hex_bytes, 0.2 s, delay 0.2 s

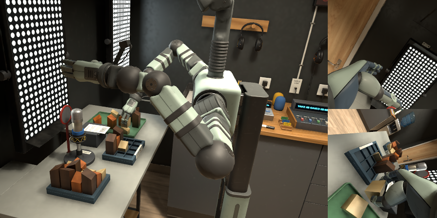R -155 609 1270, -29 95 9, -31 0 -95, 33, tips 13 16 105, 20 62 105, 5 61 105, -8 35 48. L -224 195 776, -36 9 93, 93 4 36, 81, tips 13 10 103, 18 -89 104, 3 -89 105, -11 -90 102. Base. Camera 710, 3 38 92, 100 -7 0

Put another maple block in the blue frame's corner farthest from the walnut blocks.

99692A7E77E57FF7A7C508008008008008008008008008008008008007FE7FE7FC800800800000800800800800800800800800800800800800800800800
